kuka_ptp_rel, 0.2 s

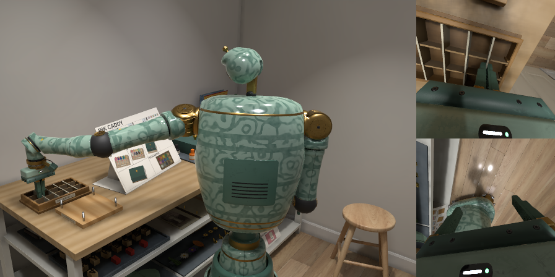R joints 1 -1 -4 103 38 -118 43, 351 -216 656, 0 0 -100, 0 -100 0, 110. L joints 119 124 -105 50 112 -102 14, -8 797 878, -1 0 -100, -82 57 0, 2. Torso joints 299. Base. Camera -1282 78 1573, 94 5 -32, 6 -100 2

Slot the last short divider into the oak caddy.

L: PTP_REL {A1 -0.06, A2 0.08, A3 -0.12, A4 0.31, A5 -0.26, A6 0.21, A7 0.02}
L: GRIP(13.8)
